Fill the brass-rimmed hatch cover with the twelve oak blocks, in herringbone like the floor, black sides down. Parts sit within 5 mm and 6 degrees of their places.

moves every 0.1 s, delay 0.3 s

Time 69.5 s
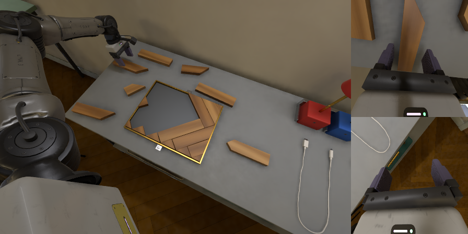C564 R610624188543588521542500409094e574587098 L437652405523597490458500409066e396571342 E556563

L501506500
hold
hold
L500500500
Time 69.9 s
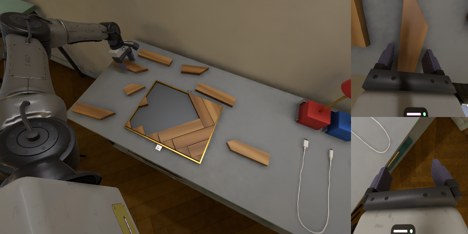C564 R610624188543588521542500409094e574587098 L438658404523597489457500410066e399573344 E556563

hold
hold
L500500500500500500474
hold
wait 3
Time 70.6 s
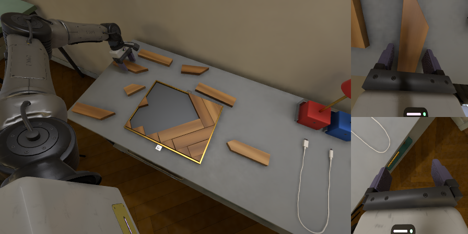C564 R610624188543588521542500409094e574587098 L438659404523597489457500410066e399574344 E556563

hold
hold
hold
L500493500500500500490
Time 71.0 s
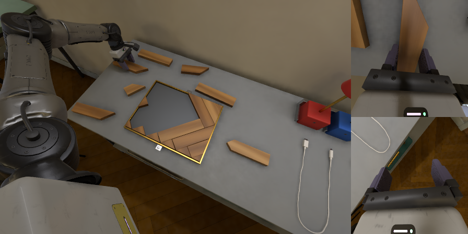C564 R610624188543588521542500409094e574587098 L438659404523597489457500410048e399574344 E556563

L500481500
L505470496500495500500
L514464489500487500500
L525471481500479500500
Re500499500 L533485475500473500500e485495490
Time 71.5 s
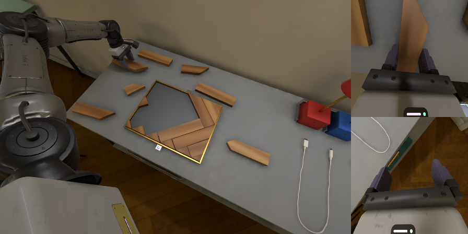C564 R610624188543588521542500409094e574587098 L438654404523597490458500409048e398573343 E556563

L537497472500469499500
L538500472500467499500
L537501472499467500500
L537499472499467500500
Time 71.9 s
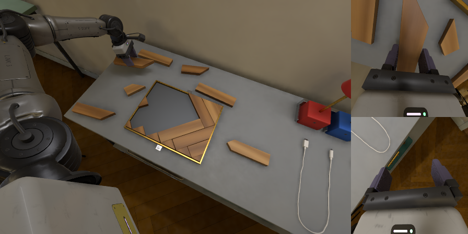C564 R610625188543588521542500409094e574587098 L449644396525597498488501401048e390569339 E556563

L537500472500467500500
L537500471500468499500
L537500471500468499500
L535500472499467500500
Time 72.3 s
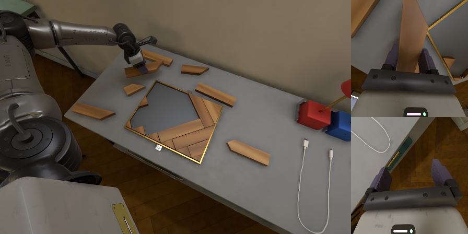C564 R610625188543588521542500409094e574587098 L465645384523597509534500406048e390568339 E556563

L536500472499467500500
L536500472500467500500
L536500471500467500500
L535500471500467500500e540511516
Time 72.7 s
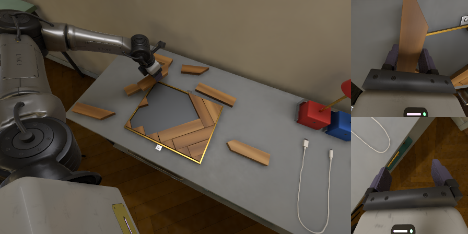C564 R610625188543588521542500409094e574587098 L480645373517597518572500431048e397571343 E556563

L536500471500468500500e544511515
L536499471500468500500e548509514
L535500470499468500500e550510511
L535500471500467500500e551512508
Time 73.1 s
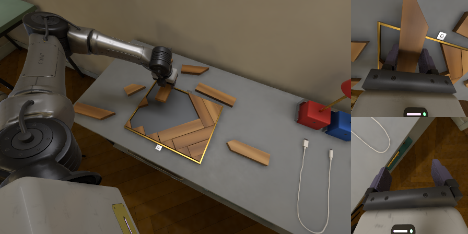C564 R610625188544588521542500409094e574587098 L495645360507597524596500471048e411576350 E556563

L531504474500471500500
L525511479500478500500
L515514487500486500500
L506512494
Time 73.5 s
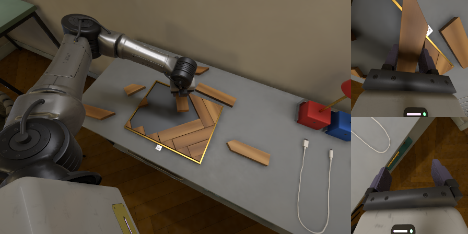C564 R610624188544588521542500409094e574587098 L509645348495597525599500516048e431580354 E556563

L501507499500498499500
L499503500
hold
hold
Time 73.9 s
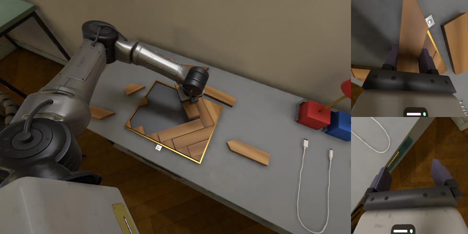C564 R610624188543588521542500409094e574587098 L515650344491597524594501533048e443585354 E556563

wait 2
L501503500
L501506500
L500509500
L500508500
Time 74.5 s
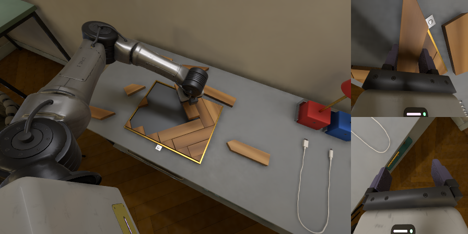C564 R610625188543588521542500409094e574587098 L515651344492597524594500533048e442585354 E556563

L502506499
L503503498
L503502498
L502502499
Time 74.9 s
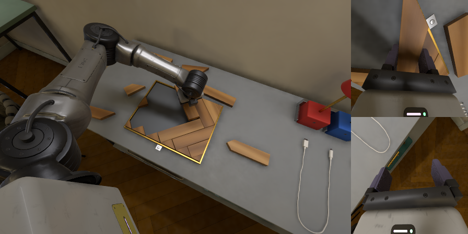C564 R610625188543588521542500409094e574587098 L515654344492597524594500533048e443587354 E556563

L501503500
L500504500
hold
L500501500
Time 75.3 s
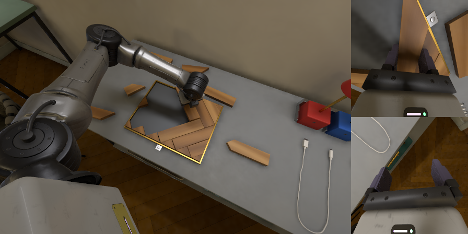C564 R610625188543588521542500409094e574587098 L516655343492597524594500533048e444588354 E556563

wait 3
L500501500500500501518
hold
L500501500500500500500
hold
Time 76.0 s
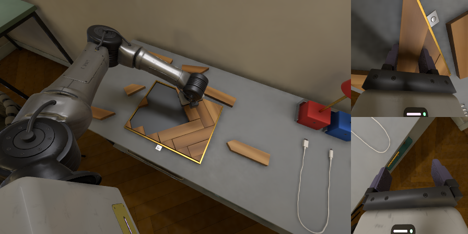C564 R610625188543588521542500409094e574587098 L516656343492597524594500533048e444588354 E556563

hold
hold
L501494501
L500481501500501501500
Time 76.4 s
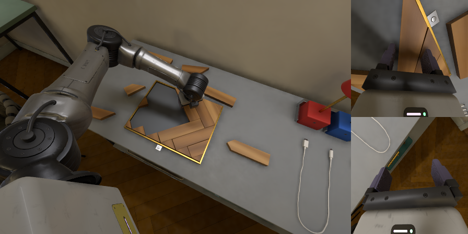C564 R610625188543588521542500409094e574587098 L516656343492597524594500533065e444588354 E556563

L503473502500507500500
L509473505501518500500
L514481508502526500500
L516490508502531501500e503489502
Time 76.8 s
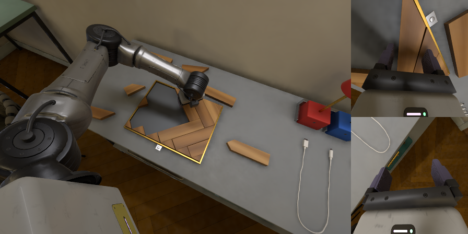C564 R610625188543588521542500409094e574587098 L516653343492597524595500533066e444587354 E556563

L516498508502532500500
L516500508502532500500
L516500508502532500500
L517499508502532499500
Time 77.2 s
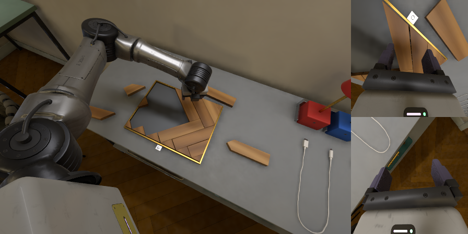C564 R610624188543588521542500409094e574587098 L521645346500596527600500500066e444583355 E556563

L517500508501532499500
L516500508501532499500
L516499508502532498500
L516499507502533498500e499494501
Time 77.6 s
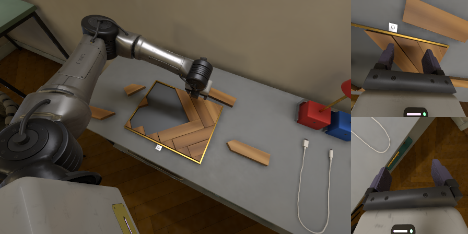C564 R610624188543588521542500409094e574587098 L528645349513595527590500456066e444581355 E556563

L515500506501533498500
L516500507501533498500
L516499507501532498500
L515499506500532498500
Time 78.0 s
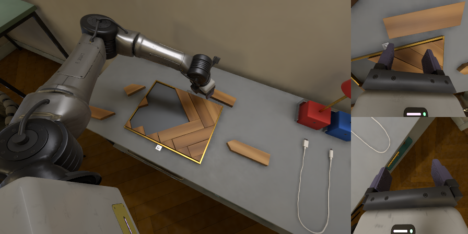C564 R610624188543588521542500409094e574587098 L534644352526595520560500420066e444580355 E556563

L515499506500532498500
L515500506500533498500
L515500506500533498500
L514500506500533498500
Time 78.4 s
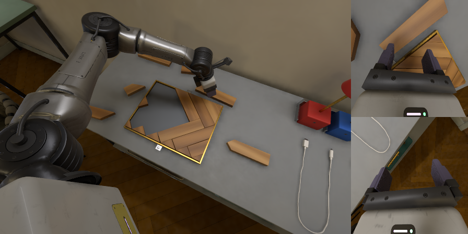C564 R610624188543588521542500409094e574587098 L541644355534594506518500402066e446580355 E556563

L513504505500529498500
L511513502500522499500
L509516500500514499500
L505513499
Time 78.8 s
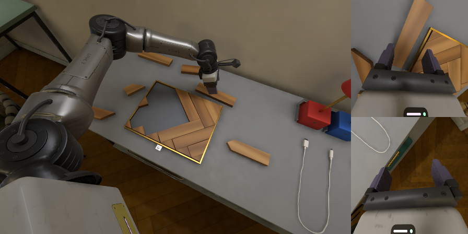C564 R610624188543588521542500409094e574587098 L547644358536593489472500404066e451581355 E556563

L502507500500502500500
L500503501
hold
hold
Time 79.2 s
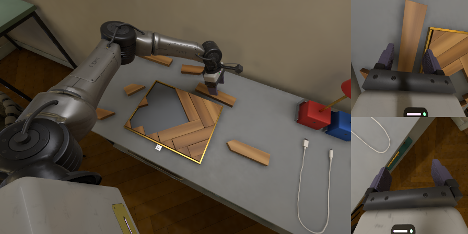C564 R610624188543588521542500409094e574587098 L551649358534592481451500413066e457585354 E556563

hold
hold
L502507499
L504514497
L505518496e508506497
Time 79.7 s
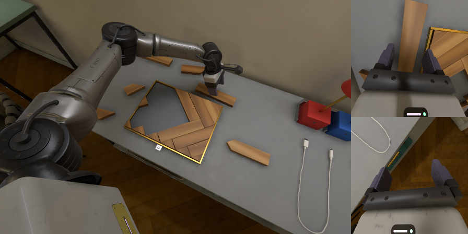C564 R610624188543588521542500409094e574587098 L551650358534592481451500413066e458585353 E556563

L505517497e508505497
L504512499
L502507499
hold
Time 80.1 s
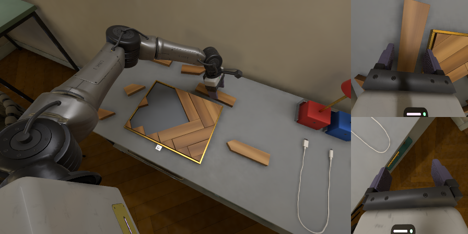C564 R610624188544588521542500409094e574587098 L552656357534592481451500413066e460588353 E556563

hold
hold
L500500500
hold
hold
L500500500500500500474
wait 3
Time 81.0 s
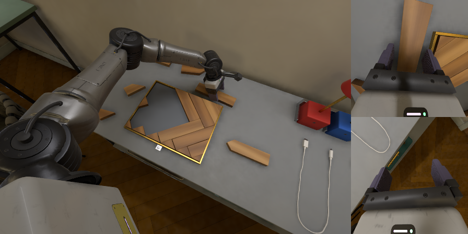C564 R610625188543588521542500409094e574587098 L553658357534592481451500413066e461589352 E556563

hold
hold
hold
hold
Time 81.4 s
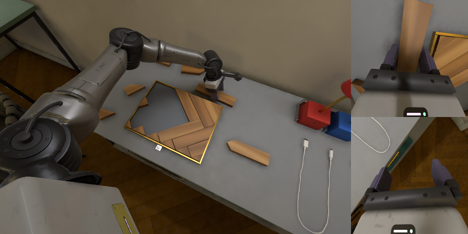C564 R610625188543588521542500409094e574587098 L553658357534592481451500413049e461589352 E556563

L500494500
L500482500
L495470497500498500500
L485463491500494500500
L472469482500488500500
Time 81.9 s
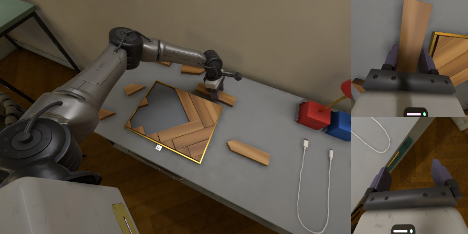C564 R610625188543588521542500409094e574587098 L553657357534592481451500413048e461589352 E556563

L460484474500484500500
L453497470500481500500
L451501468499480500500
L452500470499480500500
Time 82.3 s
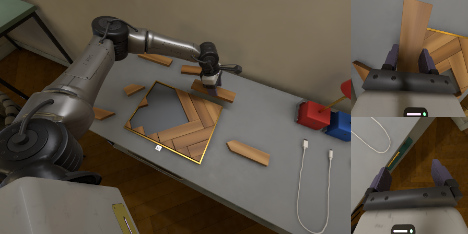C564 R610625188543588521542501409094e574587098 L545644352536592486462501408048e452582355 E556563

L454500473500480500500e461495495
L456501476500480500500e464495494
L458501478499480500500e467496493
L456501477499480501500
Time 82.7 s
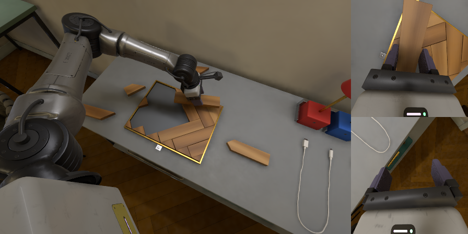C564 R610625188543588521542501409094e574587098 L525644339539592496489501401048e432579355 E556563

L452500471500480501500
L454505468500483500500
L463513470499488500500
L476516479499493500500
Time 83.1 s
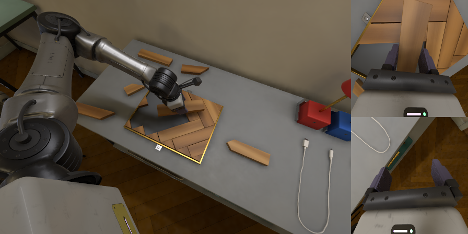C564 R610624188543588521542501409094e574587098 L507644329538592507518501402048e417577352 E556563

L490512490
L498507498500499501500
L500503500
L500501500
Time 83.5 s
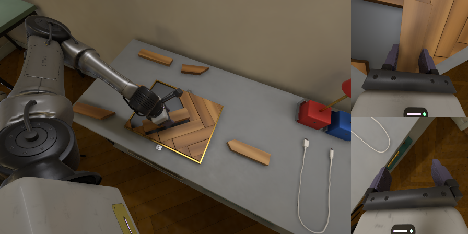C564 R610624188543588521542500409094e574587098 L493649318537592513533500406048e408578348 E556563

hold
hold
hold
L500501500499500501500
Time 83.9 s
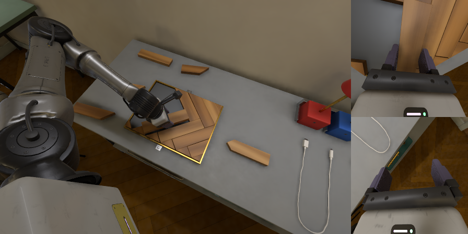C564 R610624188543588521542500409094e574587098 L493650318536592513533500406048e409579348 E556563

L500503500499500503500
L500505500
L500506500
L501505500
L502502499
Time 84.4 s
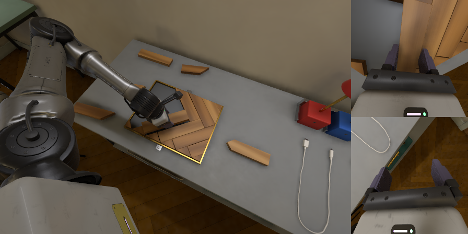C564 R610624188543588521542500409094e574587098 L493651318534593512533500406048e410579349 E556563

L503500499
L502501500500500499500
L500503500501500498500
L499504500501500497500
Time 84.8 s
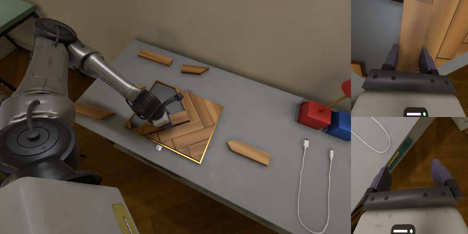C564 R610624188543588521542500409094e574587098 L494653318534593512533500406048e411580349 E556563

L499505499
L499505499
L500504499
hold
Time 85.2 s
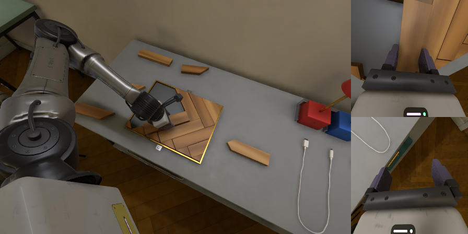C564 R610624188543588521542500409094e574587098 L494654318536592513533500406048e411581349 E556563

hold
hold
hold
L500501500500500500518
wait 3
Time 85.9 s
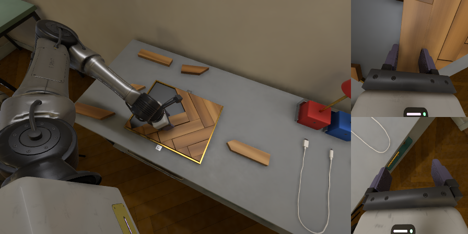C564 R610624188543588521542500409094e574587098 L494655317536592513533500406048e411582349 E556563

hold
hold
L509494513
L524481537501500500500
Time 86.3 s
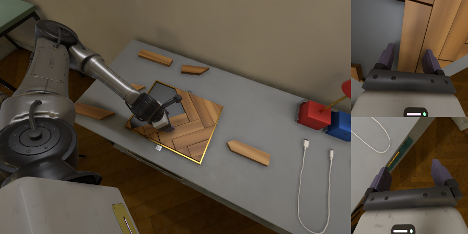C564 R610624188543588521542500409094e574587098 L494655318536592512533500406066e411582349 E556563

L517468547501502500500
L487460535500505501500
L452467520499508502500
L429483514499510502500
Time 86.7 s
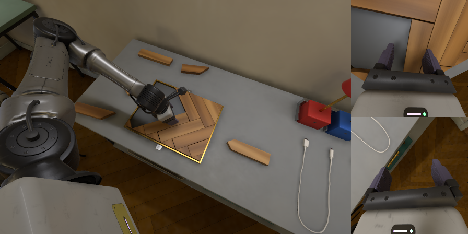C564 R610624188543588521542500409094e574587099 L500650327536592513533500406066e412580349 E556563

L421496513499512502500e426471447
L420500511500513503500
L422501506500513503500
L422501501500513503500
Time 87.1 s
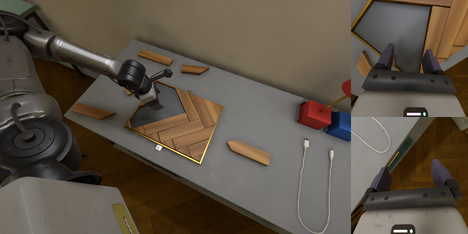C564 R610624188543588521542501409094e574586098 L479639336535593508521500402066e391569339 E556563

L426501496500513503500e469468447
L431501492500513503500e475473450
L437501490500513503500e481480454
L440500490500513503500e485483457
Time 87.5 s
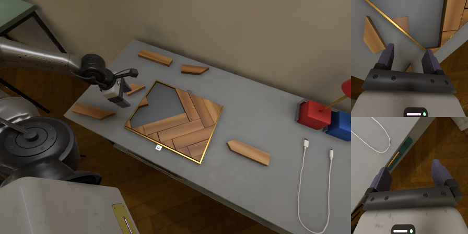C564 R610624188543588521542501409094e574586098 L447640338533594501503500400066e368555315 E556563

L441502493500513503500e488488462
L443505497501513503500e490494468
L453513500501511503500
L470524500500508502500
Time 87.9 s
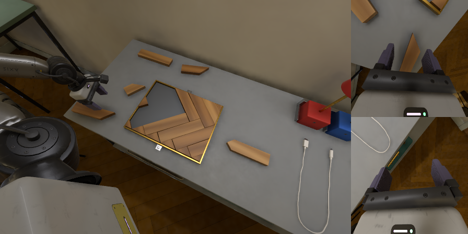C564 R610624188543588521542501409094e574587098 L420640334529596496486500401066e359546295 E556563

L487527500500504501500
L497519500
L500509500
hold
